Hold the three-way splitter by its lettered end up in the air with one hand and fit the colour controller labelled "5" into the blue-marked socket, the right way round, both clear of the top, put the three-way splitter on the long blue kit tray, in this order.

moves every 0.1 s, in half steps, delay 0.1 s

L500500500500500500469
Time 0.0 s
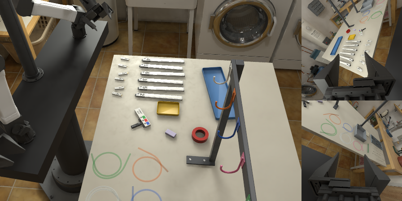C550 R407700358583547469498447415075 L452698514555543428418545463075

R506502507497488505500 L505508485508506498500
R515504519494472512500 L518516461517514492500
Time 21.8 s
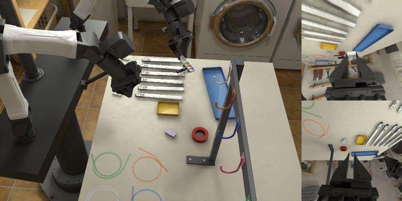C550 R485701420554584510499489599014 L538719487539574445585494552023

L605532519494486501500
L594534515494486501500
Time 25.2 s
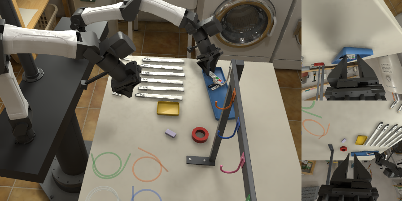C550 R485701420554584510499489599014 L568744489546571446579495561029

L491458504
L491432504
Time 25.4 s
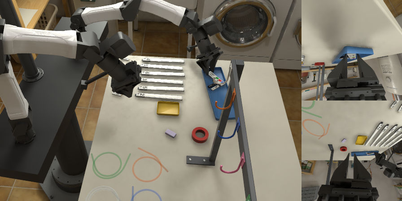C550 R485701420554584510499489599014 L568743489545572446579496561029

L482404502
L476384502
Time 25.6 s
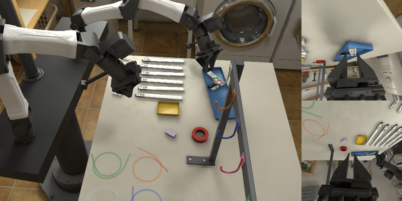C550 R485701420554584510499489599014 L567739490544573447579497561029

L473388508
L473410508
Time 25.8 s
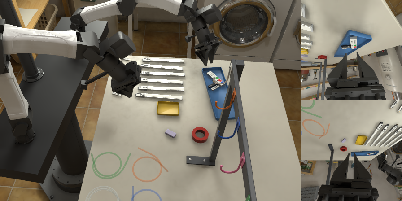C550 R485701420554584510499489599014 L564727490544572447580496560029

L479450507
hold
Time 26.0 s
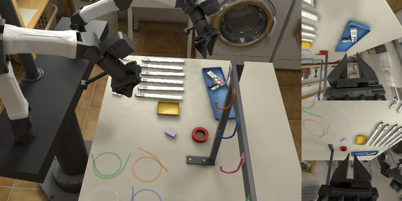C550 R485701420554584510499489599014 L562720491545571446579495561029

hold
hold
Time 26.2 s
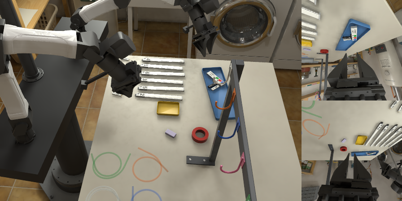C550 R485701420554584510499489599014 L561718491545571446579495561029

hold
hold
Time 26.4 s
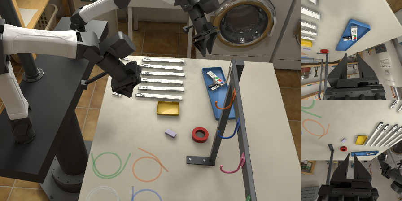C550 R485701420554584510499489599014 L561718491545571446579495561029

hold
hold
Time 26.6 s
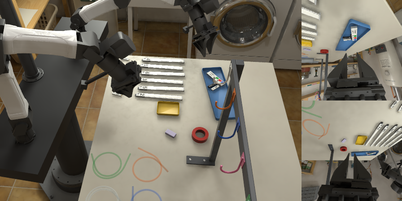C550 R485701420554584510499489599014 L561718491545571446579495561029

hold
hold
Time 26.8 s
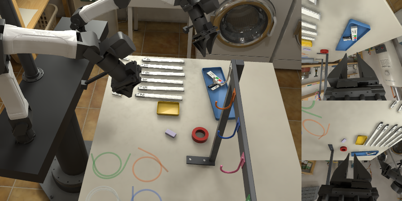C550 R485701420554584510499489599014 L561718491545571446579495561029

hold
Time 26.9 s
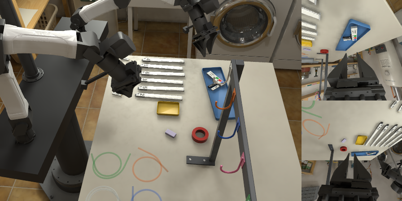C550 R485701420554584510499489599014 L561718491545571446579495561029

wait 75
L496498501
hold
hold
hold
hold
hold
hold
hold
hold
hold
hold
hold
hold
hold
hold
hold
hold
hold
hold
hold
hold
hold
hold
hold
hold
hold
hold
hold
hold
hold
hold
hold
hold
hold
hold
hold
hold
hold
hold
hold
hold
hold
hold
hold
hold
hold
hold
hold
hold
hold
hold
hold
hold
hold
hold
hold
hold
hold
hold
hold
hold
hold
hold
hold
hold
hold
hold
hold
done
